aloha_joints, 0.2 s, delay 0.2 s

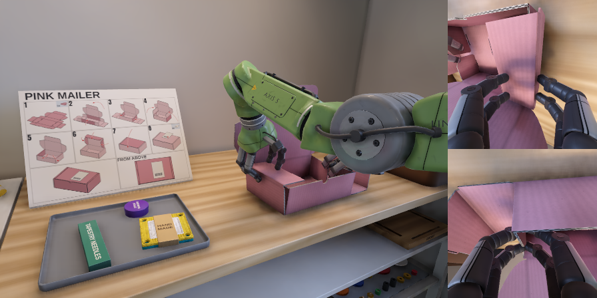R joints -15 -30 59 75 13 -80 -51, 558 -111 54, 62 0 -79, 0 100 1, 0, tips 17 -4 145, 18 9 145, -18 8 147, -18 -2 142. L joints 3 -6 70 39 61 -111 -53, 587 121 86, 21 -41 -89, 4 91 -41, 46, tips 18 31 147, 18 -30 147, -18 -30 147, -18 32 147. Torso joints 677. Base. Camera 15 547 353, 84 -45 -29, -46 -89 3
[0.056, -0.099, 1.220, 0.678, 1.068, -1.944, -0.933, 0.36, 0.018, 0.031, 0.147, 0.018, -0.030, 0.147, -0.018, -0.030, 0.147, -0.018, 0.032, 0.147, -0.256, -0.521, 1.035, 1.315, 0.235, -1.401, -0.897, 0.00, 0.017, -0.004, 0.145, 0.018, 0.009, 0.145, -0.018, 0.008, 0.147, -0.018, -0.002, 0.142, 0.677, 0.000, 0.000, 0.000]

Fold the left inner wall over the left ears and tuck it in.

[-0.046, -0.305, 1.194, 0.941, 0.753, -1.677, -1.014, 0.24, 0.018, 0.025, 0.146, 0.018, -0.020, 0.145, -0.018, -0.020, 0.145, -0.018, 0.021, 0.145, -0.253, -0.513, 1.020, 1.297, 0.233, -1.393, -0.904, 0.00, 0.018, 0.010, 0.138, 0.018, -0.011, 0.135, -0.018, -0.016, 0.134, -0.018, 0.014, 0.135, 0.676, 0.000, 0.000, -0.001]
